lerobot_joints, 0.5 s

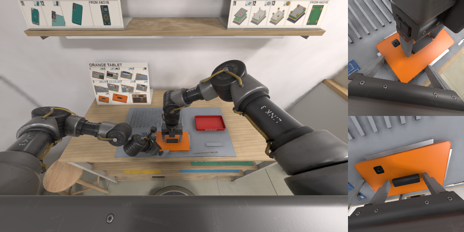R joints 89 -8 -126 81 -55 16 1, 440 11 31, -20 0 -98, 0 -100 0, 86. L joints 66 33 -110 123 -29 -50 -81, 414 81 27, 39 -42 -82, -74 -68 -1, 110. Torso joints 781. Base. Head 0 52. Camera 122 1 670, 62 0 -79, 0 -100 0
{"right_j1.pos": 89.2, "right_j2.pos": -8.4, "right_j3.pos": -125.6, "right_j4.pos": 81.2, "right_j5.pos": -54.5, "right_j6.pos": 15.9, "right_j7.pos": 1.0, "right_grip.pos": 78, "left_j1.pos": 65.7, "left_j2.pos": 33.4, "left_j3.pos": -109.7, "left_j4.pos": 122.6, "left_j5.pos": -28.7, "left_j6.pos": -50.5, "left_j7.pos": -80.9, "left_grip.pos": 100, "t1.pos": 781.0, "forward.pos": 0.0, "left.pos": 0.0, "turn_left.pos": 0.0, "pan.pos": 0.0, "tilt.pos": 52.1}

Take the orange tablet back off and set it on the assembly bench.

{"right_j1.pos": 89.1, "right_j2.pos": -8.5, "right_j3.pos": -125.7, "right_j4.pos": 81.0, "right_j5.pos": -54.5, "right_j6.pos": 16.1, "right_j7.pos": 0.9, "right_grip.pos": 42, "left_j1.pos": 65.3, "left_j2.pos": 32.9, "left_j3.pos": -109.9, "left_j4.pos": 121.2, "left_j5.pos": -28.8, "left_j6.pos": -49.5, "left_j7.pos": -80.9, "left_grip.pos": 100, "t1.pos": 779.4, "forward.pos": 0.0, "left.pos": 0.0, "turn_left.pos": 0.0, "pan.pos": 0.0, "tilt.pos": 52.0}
